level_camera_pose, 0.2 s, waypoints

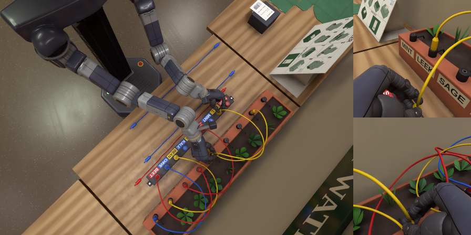R 177 936 34, 63 78 -7, -7 -3 -100, 0, tips 17 43 123, 23 51 124, 6 62 126, -10 41 57, -22 41 52. L 225 994 245, 32 78 -54, -87 2 -50, 2, tips 16 -40 124, 25 -56 126, 5 -58 127, -10 -42 57, -22 -41 52. Base. Camera 1932, 2 98 20, 100 -2 0
R544734259563578493493497400000t500500500i500500500m500500500r500500500l500500500 L556749311532578446413502450002t500500500i500500500m500500500r500500500l500500500 B500500500

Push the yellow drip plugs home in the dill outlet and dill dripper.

R544740258560580496493500400000t504539474i495483491m499475486r500501499l500500499 L557754311530580448413500450000t503475488i496516493m500519490l500501501
